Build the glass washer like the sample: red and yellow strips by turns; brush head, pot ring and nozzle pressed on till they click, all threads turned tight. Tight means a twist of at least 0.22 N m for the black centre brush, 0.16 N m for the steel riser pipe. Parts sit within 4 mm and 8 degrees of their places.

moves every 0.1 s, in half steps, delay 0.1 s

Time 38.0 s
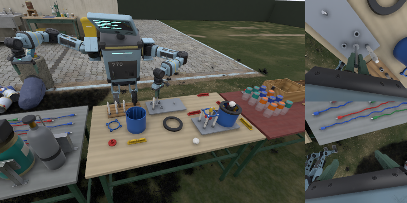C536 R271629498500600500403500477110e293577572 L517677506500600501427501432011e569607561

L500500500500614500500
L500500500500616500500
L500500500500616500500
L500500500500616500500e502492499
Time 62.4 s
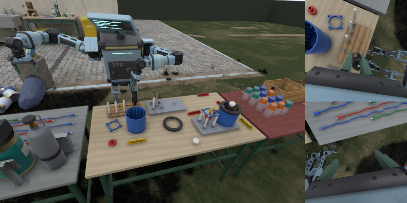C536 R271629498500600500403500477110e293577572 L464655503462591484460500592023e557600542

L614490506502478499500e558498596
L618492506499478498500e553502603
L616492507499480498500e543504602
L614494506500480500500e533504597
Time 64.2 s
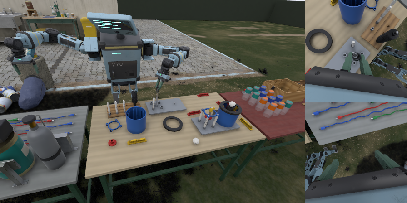C536 R271629498500600500403500477110e293577572 L518657506469591472432500573023e577603586

L502508499
L500510500
L500510500
L500510500
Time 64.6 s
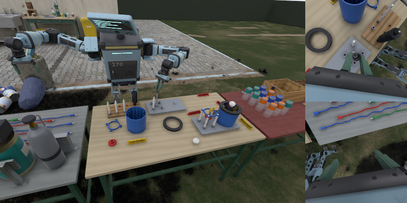C536 R271629498500600500403500477110e293577572 L518659506469591472432500573023e577604586

L500510500
hold
L500502500
hold
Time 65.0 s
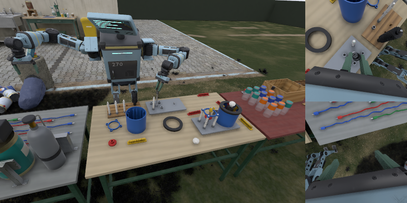C536 R271629498500600500403500477110e293577572 L518661506469591472432499573023e577604586

hold
L500530500
L500562500
L502582499
L501588497
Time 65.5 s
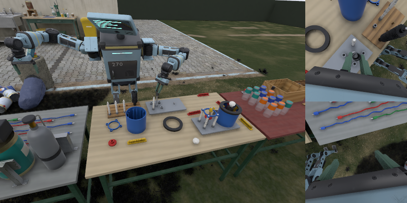C536 R271629498500600500403500477110e293577572 L518668506469591472432499573023e577606585

L499582498e497520483
L502570499e496514481
L502550499
L502534499
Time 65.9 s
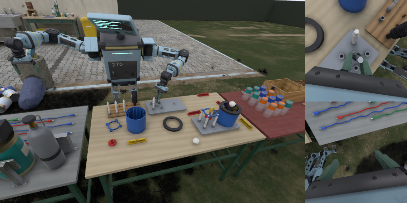C536 R271629498500600500403500477110e293577572 L518686506469591472432499573023e576611582

L501518497
hold
hold
L502500499500500500511
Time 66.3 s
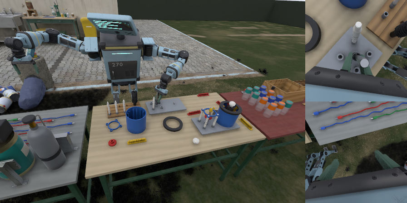C536 R271629498500600500403500477110e293577572 L518690506469591472432499573023e576612581

hold
hold
hold
L500494500
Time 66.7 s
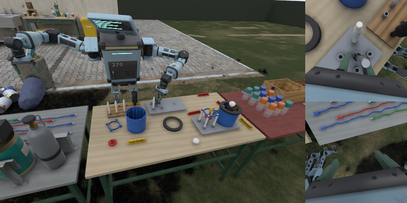C536 R271629498500600500403500477110e293577572 L518690506469591472432499574034e576612581

L498468501
L500436500
L498406501
L495390496500504500500
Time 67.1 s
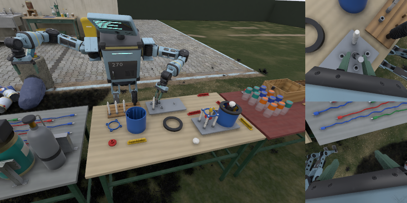C536 R271629498500600500403500477110e293577572 L518681506469591472432500573034e576610582

L484388482500512493500
L469402465502524485500e487460436
L449436439503540477500e471462389
L435472420503552470500e449470358
